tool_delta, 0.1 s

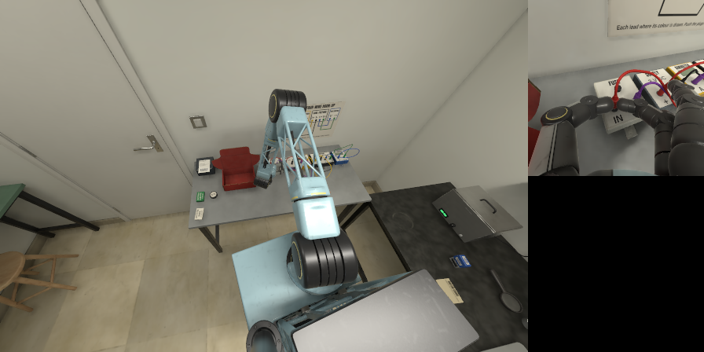R 50 954 813, 21 48 85, 97 -4 -22, 4, tips 0 -16 159, 30 94 176, 0 11 161, -30 94 176. Camera 1025, 0 80 60, 100 0 0

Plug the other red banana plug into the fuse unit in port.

R497501501500491500496t500512493i500500500m500482489r500501500
